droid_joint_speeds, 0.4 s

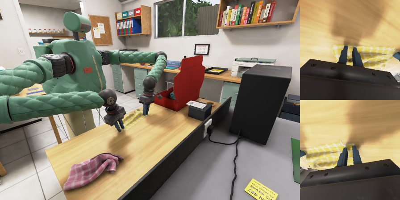R joints 77 72 -91 129 -99 69 -108, 587 -299 17, 9 23 -97, -24 -94 -24, 16. L joints 90 26 -102 110 91 -66 68, 647 -86 17, -8 -22 -97, -24 -94 24, 16. Torso joints 572. Base. Camera 1003 -838 468, -36 85 -39, 92 38 -2

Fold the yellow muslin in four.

[0.00, 0.00, 0.00, 0.00, 0.00, 0.00, 0.00, 0.85, 0.00, 0.03, 0.00, 0.01, 0.00, 0.00, -0.03, 0.85, 0.000, 0.000, 0.000, 0.000]
